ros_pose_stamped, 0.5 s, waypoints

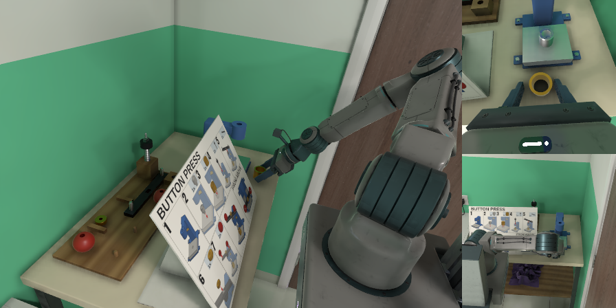R 321 -398 22, 64 -1 -77, 0 -100 1, 63. Base. Camera 256 434 594, 18 -83 -52, -96 -27 11
pose: {position: {x: 0.3206, y: -0.3976, z: 0.0218}, orientation: {x: 0.940, y: 0.003, z: 0.341, w: 0.004}}
gripper: {position: 0.0632}
base: {forward: 0.0000, left: 0.0000, turn_left: 0.000}

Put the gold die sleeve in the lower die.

pose: {position: {x: 0.3203, y: -0.3979, z: 0.0244}, orientation: {x: 0.912, y: 0.002, z: 0.410, w: 0.004}}
base: {forward: -0.0002, left: -0.0001, turn_left: 0.000}
